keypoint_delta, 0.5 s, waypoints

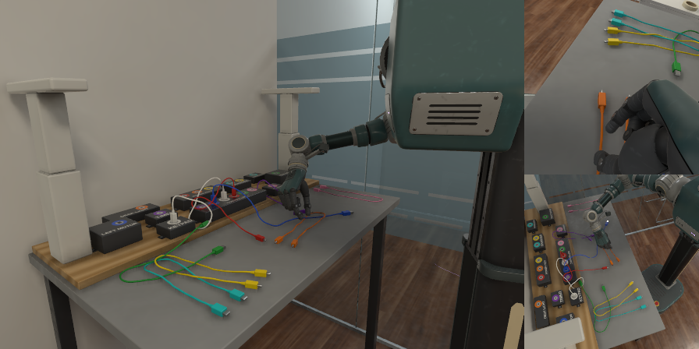R 121 338 905, 30 92 -25, -67 1 -74, 12, tips 15 28 125, 15 66 125, 6 43 74, -10 40 66, -21 39 60. Base. Camera 402, 0 23 97, 100 1 0

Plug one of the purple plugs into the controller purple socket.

R499500500498500496504500503t501500500i500500500m500500500r500501499l500500500 B525399500
